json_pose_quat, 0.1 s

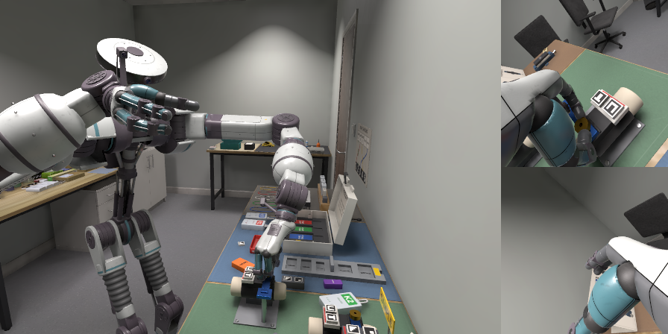R 669 -310 594, 87 46 -18, 44 -89 -13, 119, tips 21 -14 152, 30 130 154, 6 130 155. L 679 -2 101, 1 1 -100, -13 99 1, 10, tips 25 -36 133, 27 -77 135, 9 -56 78. Base. Camera 1140 -712 626, -58 78 -22, 80 60 0
{"right": {"position": [0.669, -0.310, 0.594], "rotation": [0.194, -0.755, -0.135, -0.612], "gripper": 0.119, "thumb": [0.021, -0.014, 0.152], "index": [0.030, 0.130, 0.154], "middle": [0.006, 0.130, 0.155]}, "left": {"position": [0.679, -0.002, 0.101], "rotation": [0.005, -0.065, 0.998, 0.005], "gripper": 0.010, "thumb": [0.025, -0.036, 0.133], "index": [0.027, -0.077, 0.135], "middle": [0.009, -0.056, 0.078]}, "base": [0.000, 0.000, 0.000]}

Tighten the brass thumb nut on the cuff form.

{"left": {"position": [0.679, -0.003, 0.102], "rotation": [0.000, 0.084, 0.997, 0.001], "gripper": 0.000, "thumb": [0.025, -0.043, 0.131], "index": [0.028, -0.069, 0.132]}}
